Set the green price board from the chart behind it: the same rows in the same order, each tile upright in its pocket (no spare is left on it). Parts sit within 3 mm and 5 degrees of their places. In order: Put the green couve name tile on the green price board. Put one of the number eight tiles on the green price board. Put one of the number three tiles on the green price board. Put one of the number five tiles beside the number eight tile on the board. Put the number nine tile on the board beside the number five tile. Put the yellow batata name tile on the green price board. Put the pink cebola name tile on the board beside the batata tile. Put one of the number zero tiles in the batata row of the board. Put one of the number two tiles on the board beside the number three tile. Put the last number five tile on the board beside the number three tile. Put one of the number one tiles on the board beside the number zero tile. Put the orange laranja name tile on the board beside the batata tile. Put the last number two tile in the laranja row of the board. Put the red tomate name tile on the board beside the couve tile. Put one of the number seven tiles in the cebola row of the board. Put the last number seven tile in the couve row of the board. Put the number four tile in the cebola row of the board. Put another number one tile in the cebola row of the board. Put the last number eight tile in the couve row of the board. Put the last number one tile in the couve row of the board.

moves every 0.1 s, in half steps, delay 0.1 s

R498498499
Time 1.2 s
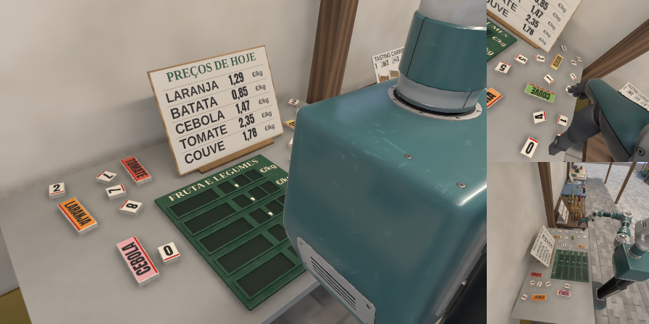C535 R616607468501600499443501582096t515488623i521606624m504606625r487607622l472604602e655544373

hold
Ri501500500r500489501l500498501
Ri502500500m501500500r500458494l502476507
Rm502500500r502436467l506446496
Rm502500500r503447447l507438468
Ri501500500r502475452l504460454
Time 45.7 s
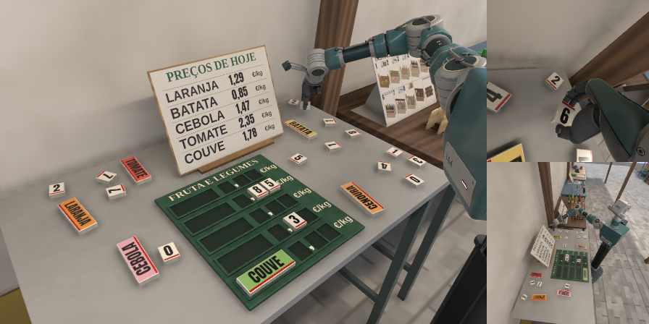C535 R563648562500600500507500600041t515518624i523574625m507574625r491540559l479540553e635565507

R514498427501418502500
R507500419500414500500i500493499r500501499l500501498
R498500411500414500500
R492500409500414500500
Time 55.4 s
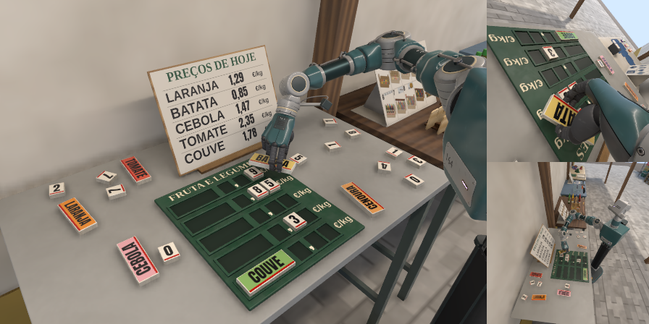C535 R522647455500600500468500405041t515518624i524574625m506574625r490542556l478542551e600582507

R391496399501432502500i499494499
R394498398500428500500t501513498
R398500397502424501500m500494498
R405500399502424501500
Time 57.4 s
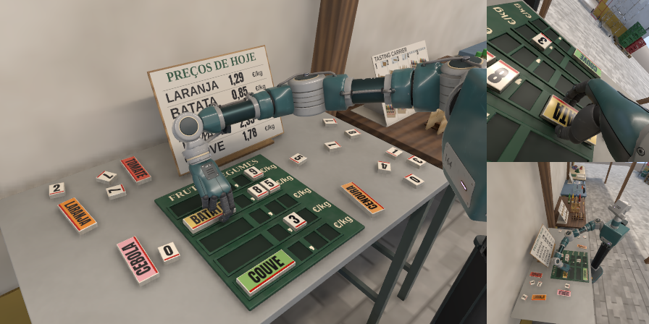C535 R486655418500600500563500422045t516516625i524575625m506575625r490543556l478542551e542593461

Rt500498500i500503500m500503500
Rt500496500i500505500m500505500r500499501l500499501
Rr500500503l500500503
Rt500498500r500499504l500499504
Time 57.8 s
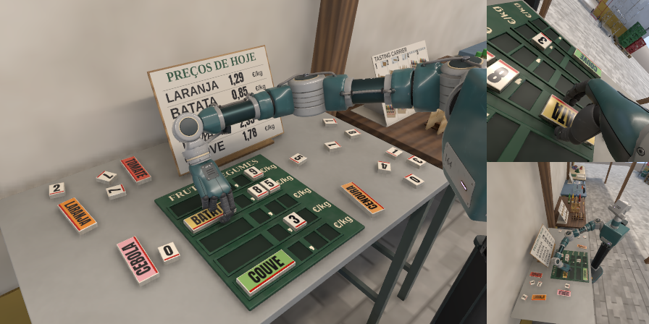C535 R486655418500600500563500422052t515513625i524580625m506580626r490542557l478541552e542593461

R504496499r500499503l501498506
R504484499t500501500r500498506
R501470498l500499502
R496468493500506500500r500499505l500500502
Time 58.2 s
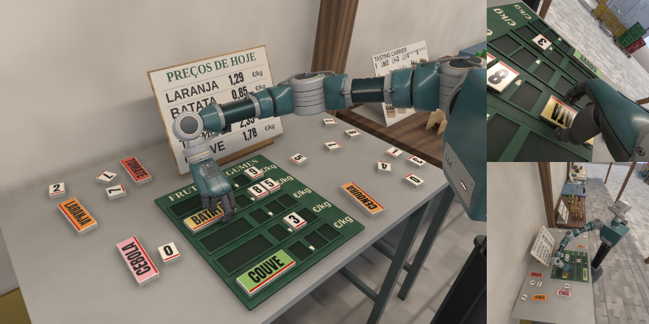C535 R486652418500600500563500422053t515513625i524580625m506581626r490541564l479540558e542592462

R489474484500514500500t499500500i500501500m500501500
R476482474500528500500
R461488461500544500500
R447494449500560500500l501499501e489500476
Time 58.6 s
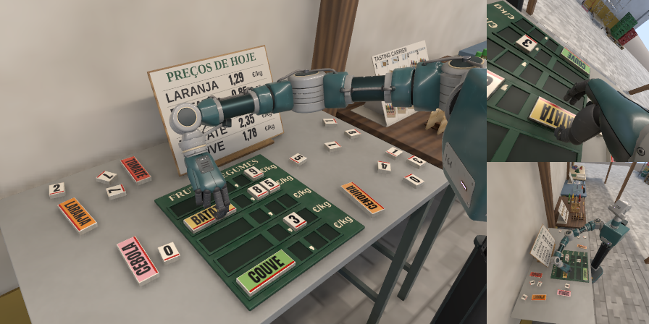C535 R480648413500600500547500412054t515513625i524581625m506581626r490540566l478540559e541591460

R436498440500572500500e488496474
R429498436499578502500
R428498432499582502500
R428498432499584502500
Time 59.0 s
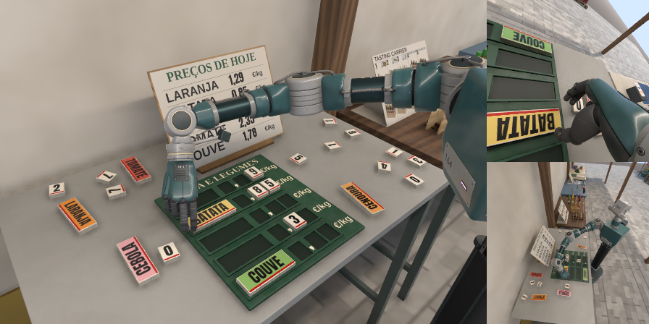C535 R466648401501600500495500400054t515513625i524581625m506581626r490540566l479539560e538591455

R427498430499582502500
R428500432499580502500e479486450
R431502435501578502500
R439506443501568502500
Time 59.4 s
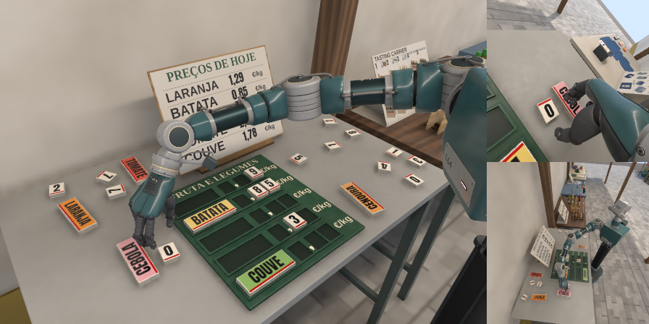C535 R451649388501600500442501419054t515513625i524581625m506581626r490540566l479539560e535588445

R453510454499554504500
R468516468499538504500
R482520480501524502500
R493516490
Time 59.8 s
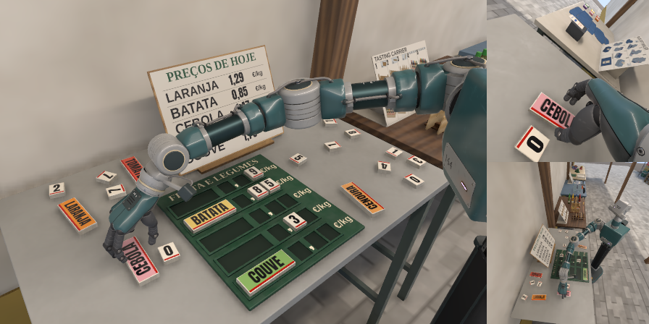C535 R443652381500600499421500439054t515513625i524581625m506582626r490540566l479539560e533588434

R501506496501504502500
hold
hold
R502500501
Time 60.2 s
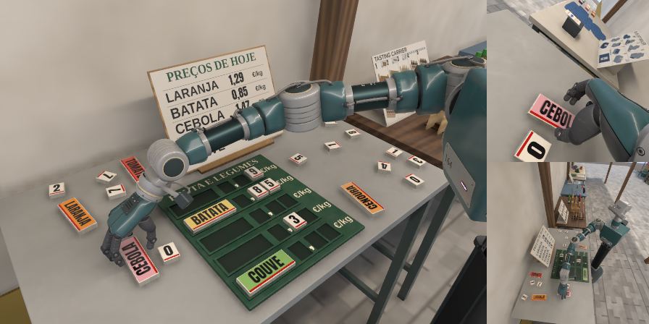C535 R442653381500600500420500441054t515513625i524581625m506582626r490540566l479539560e533588434

R503502503
R506508505
R506512505
R504518501
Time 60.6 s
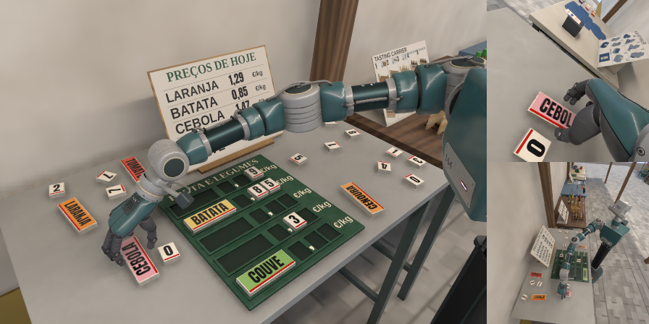C535 R443655382500600500420500440054t515513625i524581625m506582626r490540566l479539560e533589434

R502522499t500502500i500497500m500497500
R503520497t500505500i500495500m500495500
R503514497i500495500m500495500
Rt500505500i500495500m500495500
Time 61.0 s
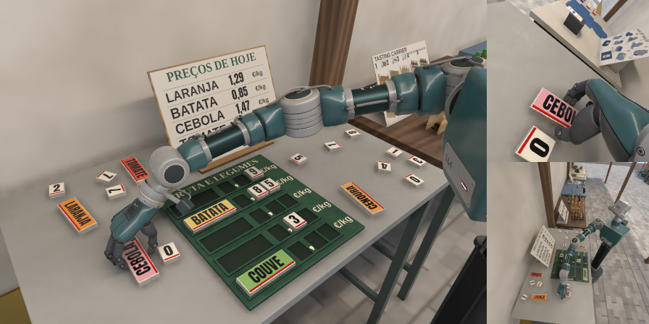C535 R442659382500600500420500440046t515516625i524577625m506577626r490540566l479539560e533592432

Rt500501500i500499500m500499500
Rt501505499i500498500m500497499r500500499l500500499
Rt501511498i500496499m500496498r500500497l500500498
Rt501515497i499493499m500493498l501500497
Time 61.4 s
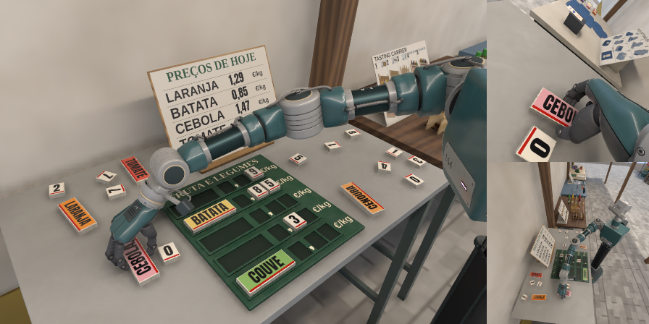C535 R442659382500600500420500440043t515518624i524576625m506576625r490540565l479539559e533592432

Rr500500497
R506498498t501514498i499492499m500492499r500500497l501501497
hold
Rr500500497l500500498
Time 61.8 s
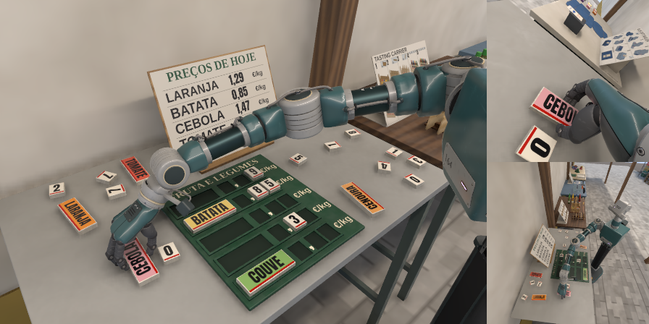C535 R443659382500600500420500440041t515519624i523575625m506575625r491540561l480540555e533592433

Rm500493498r500500497l500500498
R504498499
Rt500513497i500494499m500494498r500501497l500501498
R504486499t500513498l500501498
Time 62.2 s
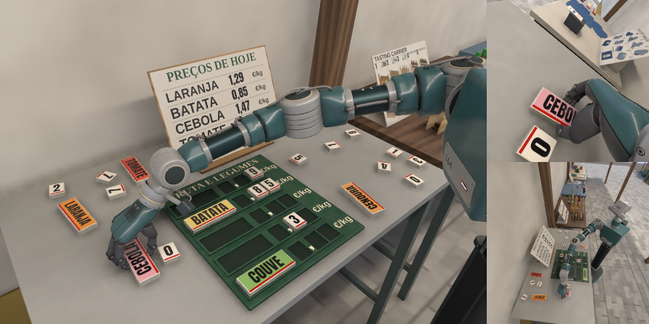C535 R443659382500600500420500440041t515518625i524575625m506575625r491540559l479540553e533592433

R504464499t500512498r499501498
R508450500500504500500t501513498r499501499l500501499e494468521
R515454502500510500500t501514498l500501499
R526466509500520500500
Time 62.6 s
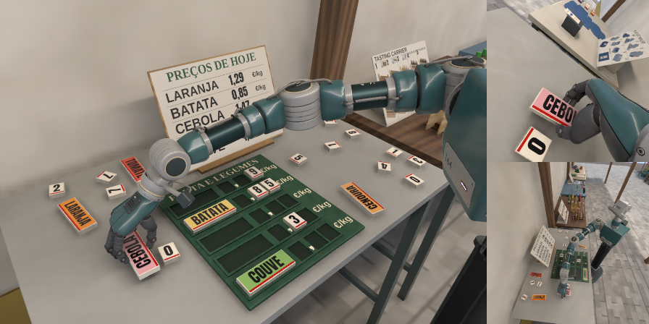C535 R444651382500600500418500443042t515518624i524575625m506575625r490541557l478541552e533586438

R541478513500532500500r500501499
R558490518499546498500e509472560
R569496521499556498500e515488556
R576498523499564498500e517498549
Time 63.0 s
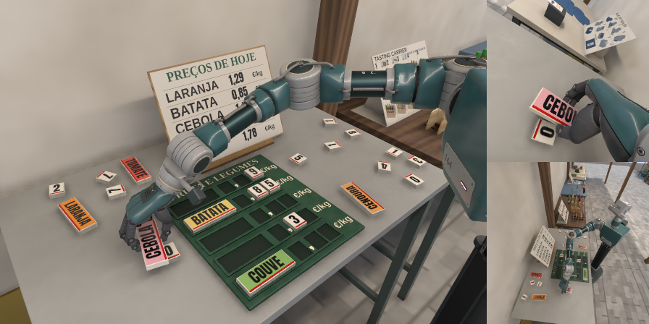C535 R454649387500600500405500470041t515519624i524575625m506575625r490542556l478541551e535580451

R583500525499572498500
R586500529500576500500
R588500530500578500500
R589502532499578498500t501512498r500501500e504510505
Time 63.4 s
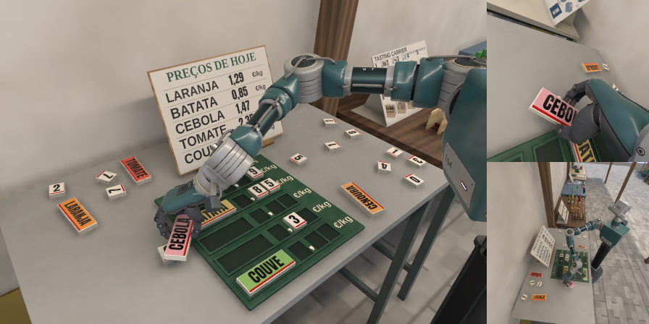C535 R471648393499600499402499521041t515519624i524575625m506575625r490542556l478541551e538581458

R586504531499578498500e501512498
R581504528501572498500e498504492
R571508523501562496500e497508490
R558510518501550496500e497510488
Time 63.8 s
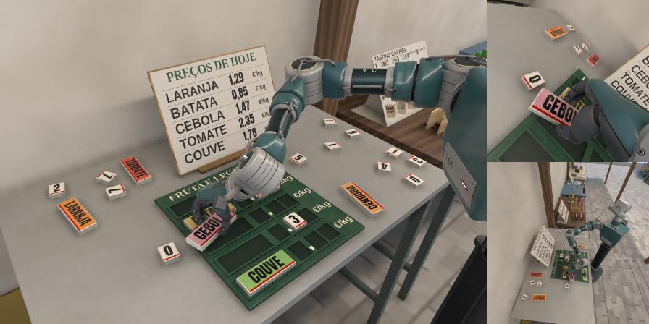C535 R487649399498600499424499565042t515518624i524575625m506575625r490543556l478541551e538583458

R539514511501534496500e500516492
R525514505501520498500
hold
R506502498
